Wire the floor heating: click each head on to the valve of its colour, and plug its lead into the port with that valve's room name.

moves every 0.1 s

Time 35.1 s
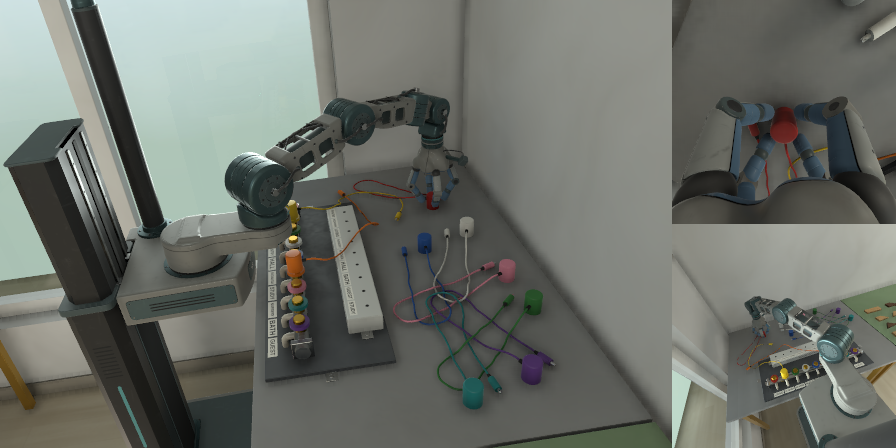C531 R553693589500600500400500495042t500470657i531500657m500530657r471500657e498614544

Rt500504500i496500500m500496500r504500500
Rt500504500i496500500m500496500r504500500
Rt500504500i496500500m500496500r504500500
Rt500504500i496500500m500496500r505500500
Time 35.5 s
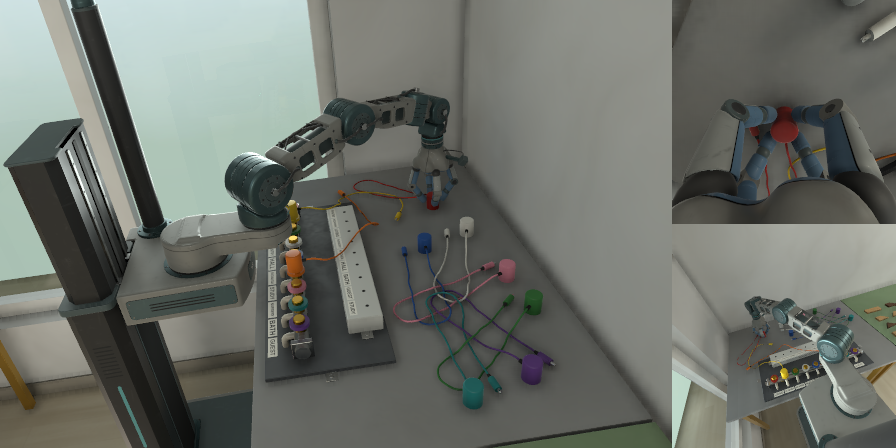C531 R553693589500600500400500495033t500474657i526500657m500526657r475500658e498614544

Rt500505498i492500497m500492497r508500497
Rt500517491i473500486m500473486r527500485
Rt500528482i458500470m500458470r542500469
Rt500531479i454500464m500454464r546500463
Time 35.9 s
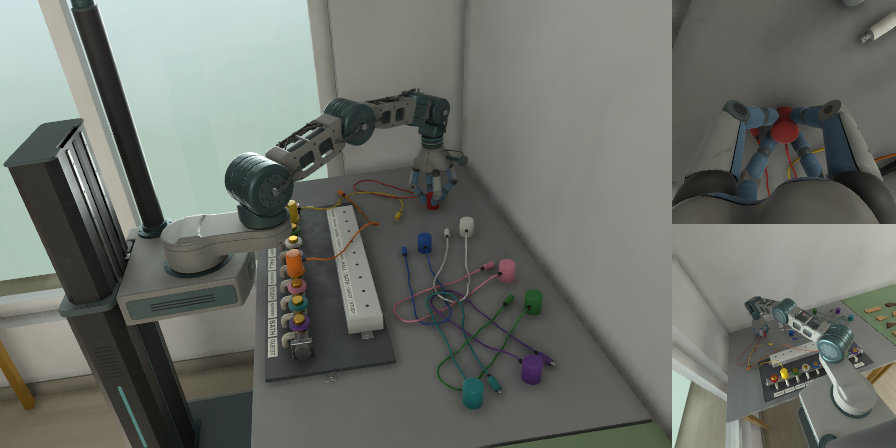C531 R553693589500600500400500495028t500477656i524500657m500524657r477500657e498614544

Rt500530481i455500465r545500464
Rm500455465
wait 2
R500499500
R500496500
R500490500
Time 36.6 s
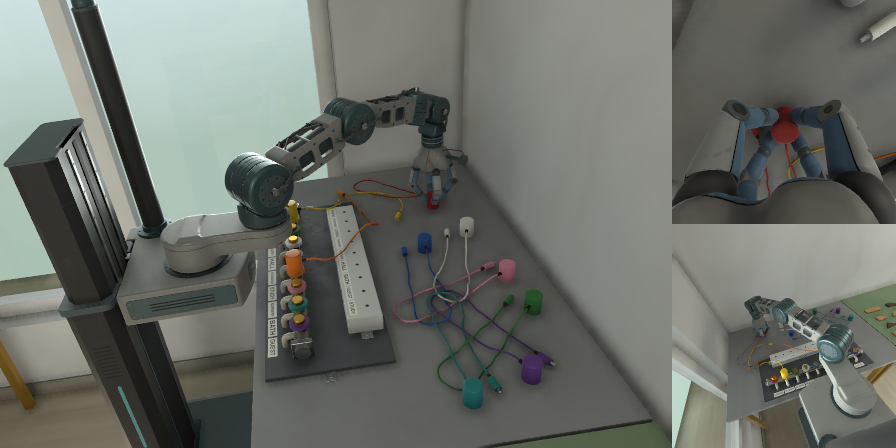C531 R553692589500600500400500495027t500477656i524500656m500524657r477500657e498614544

R498479500
R495467500500502500500
R488455499500505500500e491476493
R481448498500509500500e487471490
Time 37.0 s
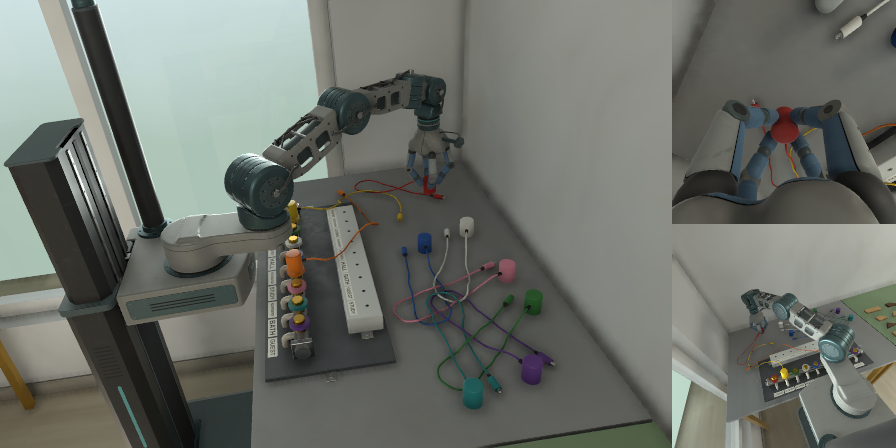C531 R549677589501600500400501500027t500477656i524500656m500524657r477500657e495606542

R472447497500513501500
R464451496500518501500
R457462496500524501500
R453473495500530501500
